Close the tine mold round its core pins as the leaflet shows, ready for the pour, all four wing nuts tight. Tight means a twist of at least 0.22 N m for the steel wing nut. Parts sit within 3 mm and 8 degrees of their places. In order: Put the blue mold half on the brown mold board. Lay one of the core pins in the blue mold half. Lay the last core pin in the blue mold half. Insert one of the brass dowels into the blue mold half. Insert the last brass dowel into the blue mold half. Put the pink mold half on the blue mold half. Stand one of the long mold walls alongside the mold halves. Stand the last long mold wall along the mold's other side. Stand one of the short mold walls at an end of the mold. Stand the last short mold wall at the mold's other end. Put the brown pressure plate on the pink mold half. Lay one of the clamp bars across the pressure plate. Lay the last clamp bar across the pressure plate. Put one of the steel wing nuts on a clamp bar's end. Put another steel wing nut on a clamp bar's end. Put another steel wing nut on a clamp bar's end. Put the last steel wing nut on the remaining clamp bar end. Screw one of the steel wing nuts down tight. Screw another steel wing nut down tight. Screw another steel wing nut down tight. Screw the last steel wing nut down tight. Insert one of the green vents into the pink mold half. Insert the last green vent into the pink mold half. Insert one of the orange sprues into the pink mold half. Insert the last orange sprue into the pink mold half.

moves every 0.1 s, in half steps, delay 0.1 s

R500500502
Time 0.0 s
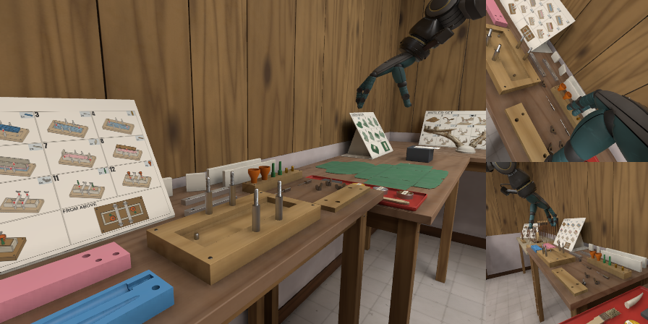C510 R584497421500600500410500543081t513490603i518589604m503590605e650453346

R500506502
R500518502e500518500
R498536500e500536500
R498554500e500550500
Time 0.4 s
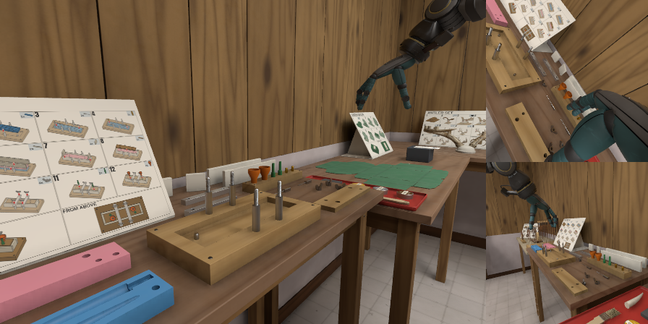C510 R584499421500600500410500543081t513490603i518589604m503590605e650453346

R498560500e500552500
R500558502e500552500
R500554502e500552500
R500552502e500552500
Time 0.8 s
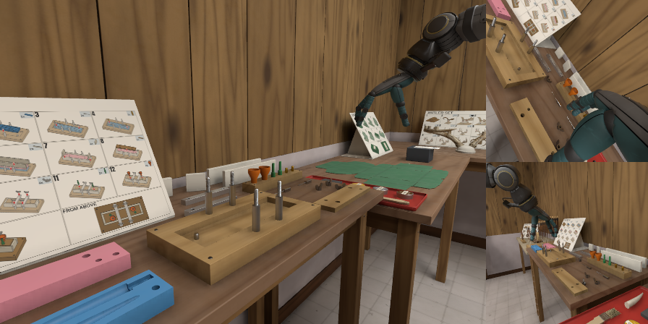C510 R584509421500600500410500543081t513490603i518589604m503590605e650462346

R500546502e500552500
R498532502e500546500
hold
hold
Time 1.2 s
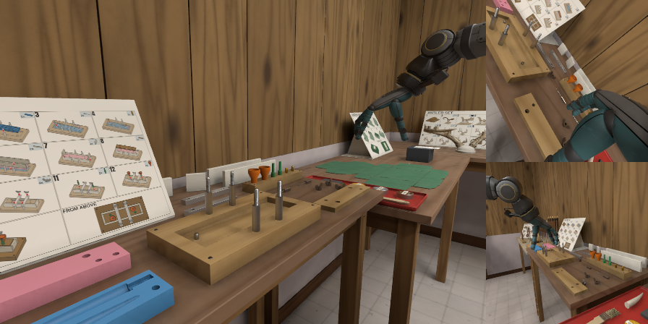C510 R584516421500600500410500543081t513490603i518589604m503590605e650471346

R500500500
hold
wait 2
B502502498
B509507493
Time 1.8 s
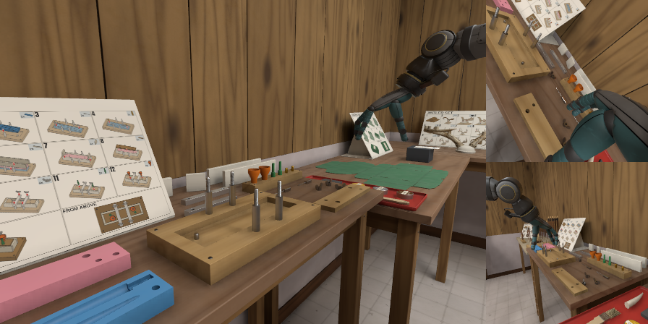C510 R584516421500600500410500543081t513490603i518589604m503590605e650472346

B518514487
B528522480
B536529473
B543534467
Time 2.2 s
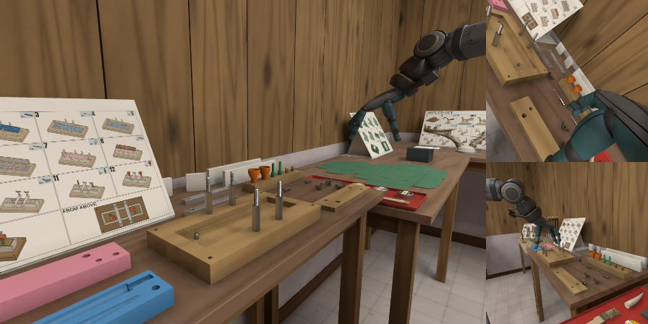C510 R579516422500600500411500546081t513490603i518589604m503590605e642472344

B549538464
B552540461
B554541460
R500500502 B553541460
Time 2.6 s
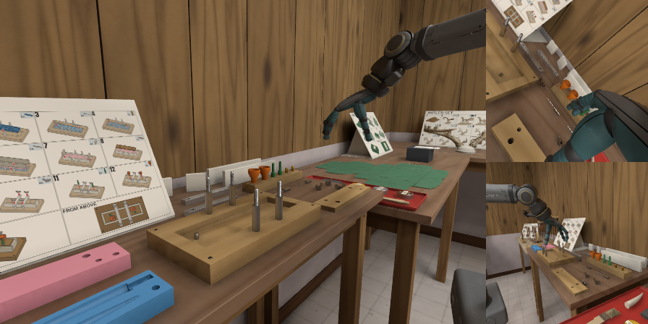C510 R563517424500600500416500555081t513490603i518589604m503590605e618472341

B550539463
B545535466
B539530471
B531525477
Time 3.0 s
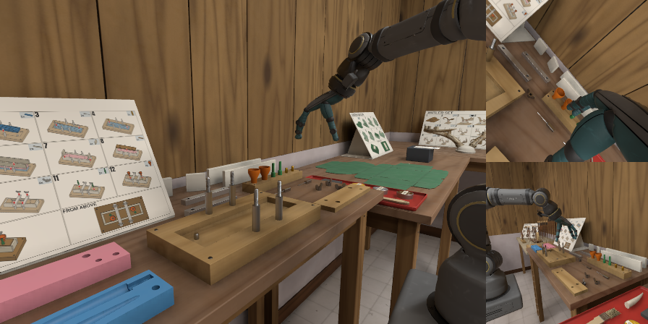C510 R546517429500600500423500564081t513490603i518589604m503590605e592472340

B522518483
B512510490
hold
hold
